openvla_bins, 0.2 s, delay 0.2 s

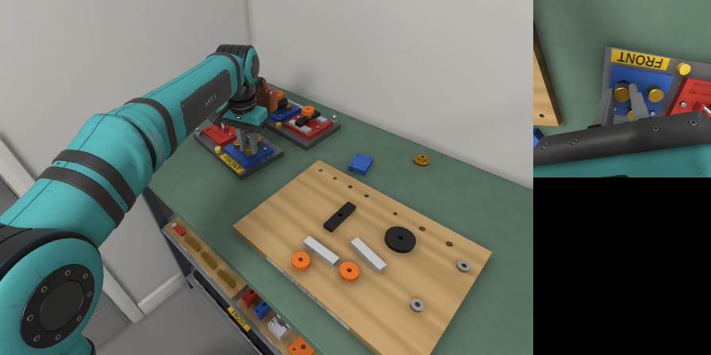R -47 -80 829, 8 73 68, -87 -28 41, 24. Camera 560, -8 -73 -68

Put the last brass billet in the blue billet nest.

127 128 128 128 128 128 0
